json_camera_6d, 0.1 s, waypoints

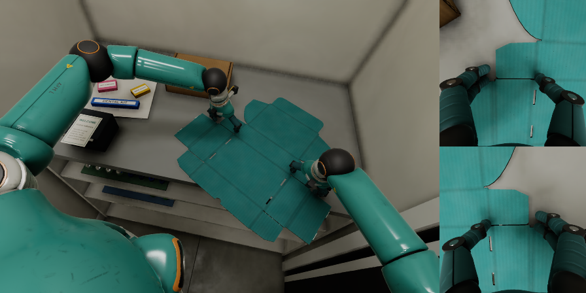R 275 105 726, 8 28 96, 76 61 -24, 74, tips 0 -46 146, 12 45 147, -12 45 147. L 26 -86 831, 17 39 90, 74 55 -38, 76, tips 0 46 145, 12 -45 146, -12 -49 147. Base. Camera 667, 7 -55 -83
{"right": {"position": [0.275, 0.105, 0.726], "rotation": [0.649, -0.743, 0.166, 0.757, 0.607, -0.241], "gripper": 0.074, "thumb": [0.000, -0.046, 0.146], "index": [0.012, 0.045, 0.147], "middle": [-0.012, 0.045, 0.147]}, "left": {"position": [0.026, -0.086, 0.831], "rotation": [0.648, -0.737, 0.193, 0.741, 0.553, -0.381], "gripper": 0.076, "thumb": [0.000, 0.046, 0.145], "index": [0.012, -0.045, 0.146], "middle": [-0.012, -0.049, 0.147]}, "base": [0.000, 0.000, 0.000]}

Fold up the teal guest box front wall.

{"right": {"position": [0.275, 0.105, 0.726], "rotation": [0.648, -0.742, 0.171, 0.758, 0.607, -0.239], "gripper": 0.080, "thumb": [0.000, -0.050, 0.146], "index": [0.012, 0.049, 0.147], "middle": [-0.012, 0.051, 0.147]}, "left": {"position": [0.026, -0.084, 0.830], "rotation": [0.644, -0.740, 0.196, 0.743, 0.544, -0.391], "gripper": 0.070, "thumb": [0.000, 0.042, 0.142], "index": [0.012, -0.041, 0.142], "middle": [-0.012, -0.044, 0.147]}, "base": [0.000, 0.000, 0.000]}
